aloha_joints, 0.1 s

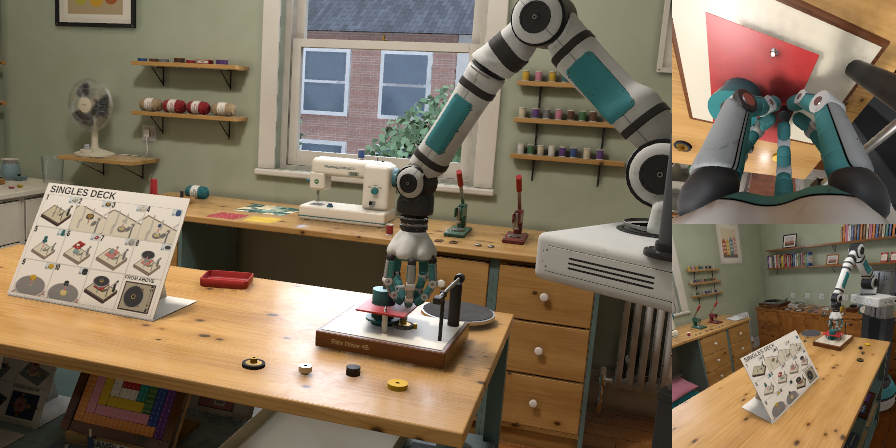R joints -16 37 112 0 31 -156, 527 137 106, 0 0 -100, -99 14 0, 23, tips 0 -20 146, 19 -6 146, 12 16 146, -12 16 147, -18 -6 147. Torso joints 781. Base. Camera -570 1277 538, 75 -63 -17, -64 -77 5
[-0.283, 0.647, 1.958, 0.002, 0.534, -2.724, 0.15, 0.000, -0.020, 0.146, 0.019, -0.006, 0.146, 0.012, 0.016, 0.146, -0.012, 0.016, 0.147, -0.018, -0.006, 0.147, 0.781, 0.000, 0.000, 0.000]

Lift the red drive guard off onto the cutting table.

[-0.283, 0.652, 1.958, 0.002, 0.528, -2.724, 0.15, 0.000, -0.020, 0.146, 0.019, -0.006, 0.147, 0.012, 0.016, 0.146, -0.012, 0.016, 0.147, -0.019, -0.006, 0.147, 0.781, 0.000, 0.000, 0.000]
